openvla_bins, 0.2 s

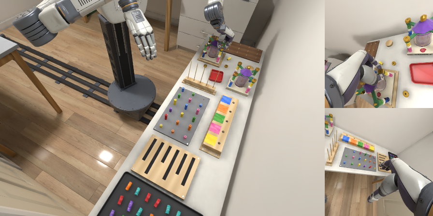R -70 -242 696, -4 58 81, 61 66 -44, 96, tips 15 -12 123, 21 106 124, 4 106 125, -13 107 122, -28 104 102. L 343 -345 997, -4 59 80, -99 11 -12, 7, tips 14 -31 124, 15 -61 126, 7 -45 63, -10 -43 56, -22 -42 51. Base. Camera 1517, 4 -58 -81

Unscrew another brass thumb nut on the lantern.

128 128 128 128 128 128 255 128 128 128 128 128 128 128 128 128 128 128 128 128 128 128 128 128 128 131 81 60 0 128 128 128 128 128 128 128 128 128 128 128 128 128 128 128 128 128 128
